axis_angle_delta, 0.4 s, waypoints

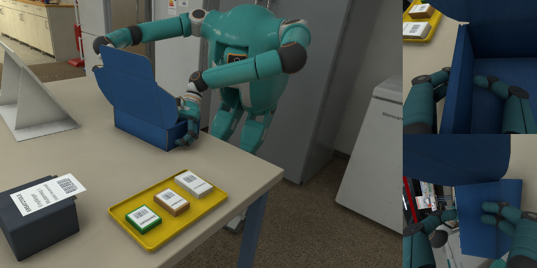R 634 -93 123, 21 84 -51, -1 -52 -86, 39, tips 0 -30 130, 12 28 131, -12 25 130. L 644 125 9, 69 17 -71, 3 -98 -20, 8, tips 0 14 128, 12 -13 132, -12 -11 130. Base. Camera 1242 632 443, -74 -51 -45, -59 80 7

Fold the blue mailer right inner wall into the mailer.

right position: 0.2 -2.2 -4.9; rotation: -1.00 -0.04 0.03 6.6; gripper: 4.0; thumb: 0.0 0.0 0.0; index: 0.0 0.0 0.0; middle: 0.0 0.2 0.2
left position: 0.2 0.3 -1.6; rotation: -0.10 -0.83 -0.55 1.5; gripper: 0.6; thumb: 0.0 0.0 0.0; index: 0.0 0.7 -0.3; middle: 0.0 0.1 0.0
base: 0.0 0.0 0.0
